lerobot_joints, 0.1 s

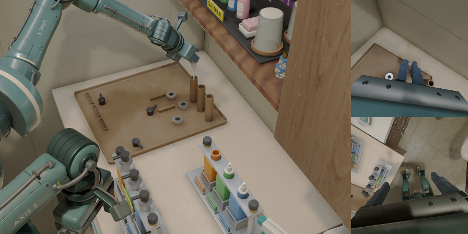R joints 119 15 -92 87 118 -97 74, 417 -10 353, 0 0 -100, 0 -100 0, 110. L joints 10 120 -53 89 75 -31 78, 302 775 192, 25 62 -75, 93 -37 0, 12. Torso joints 463. Base. Camera 750 -380 1063, -30 67 -67, 92 39 -2
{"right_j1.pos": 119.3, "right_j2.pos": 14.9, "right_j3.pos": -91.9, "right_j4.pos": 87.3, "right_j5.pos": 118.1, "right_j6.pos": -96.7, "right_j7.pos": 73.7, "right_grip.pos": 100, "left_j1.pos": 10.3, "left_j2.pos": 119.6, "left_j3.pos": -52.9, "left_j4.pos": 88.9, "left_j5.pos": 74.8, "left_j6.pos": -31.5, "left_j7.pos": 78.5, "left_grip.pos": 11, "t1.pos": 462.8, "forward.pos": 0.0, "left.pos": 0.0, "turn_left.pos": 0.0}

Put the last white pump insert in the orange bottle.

{"right_j1.pos": 119.3, "right_j2.pos": 14.9, "right_j3.pos": -91.9, "right_j4.pos": 87.3, "right_j5.pos": 118.1, "right_j6.pos": -96.7, "right_j7.pos": 73.6, "right_grip.pos": 100, "left_j1.pos": 12.0, "left_j2.pos": 124.4, "left_j3.pos": -48.7, "left_j4.pos": 90.5, "left_j5.pos": 82.9, "left_j6.pos": -36.4, "left_j7.pos": 71.6, "left_grip.pos": 7, "t1.pos": 462.8, "forward.pos": 0.0, "left.pos": 0.0, "turn_left.pos": 0.0}
